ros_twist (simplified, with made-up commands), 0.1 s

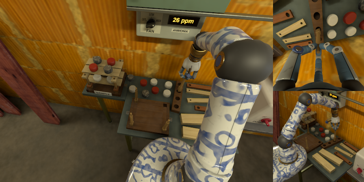R 582 47 984, 10 -1 -100, 59 80 5, 4, tips 0 -12 147, 9 5 147, -7 4 147. Base. Head 18 55. Camera 9 173 1556, 55 17 -82, 30 -95 0

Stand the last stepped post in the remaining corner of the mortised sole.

twist: {linear: {x: -0.095, y: 0.054, z: 0.077}, angular: {x: 0.00, y: -0.01, z: -0.09}}
gripper: {position: 0.000}
thumb: {thumb_x: 0.000, thumb_y: 0.000, thumb_z: 0.000}
index: {index_x: 0.000, index_y: 0.000, index_z: 0.000}
middle: {middle_x: 0.000, middle_y: 0.000, middle_z: 0.000}
cmd_vel: {linear: {x: 0.000, y: 0.000}, angular: {z: 0.00}}
head: {pan: 0.00, tilt: 0.00}
